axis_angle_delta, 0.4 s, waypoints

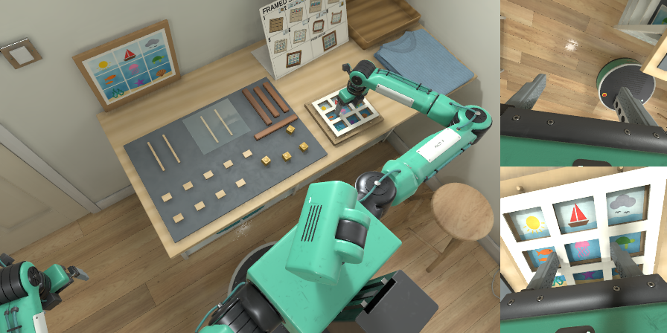R 385 -605 41, 0 0 -100, -22 -98 0, 77. L 423 521 267, 0 0 -100, 0 -100 0, 110. Base. Camera 75 247 1188, 29 -30 -91, -67 -74 3

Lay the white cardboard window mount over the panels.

right position: -0.1 0.3 -0.3; rotation: 0.60 0.80 0.04 0.9; gripper: 7.5
left position: 0.0 0.0 0.0
base: 0.0 0.1 0.0
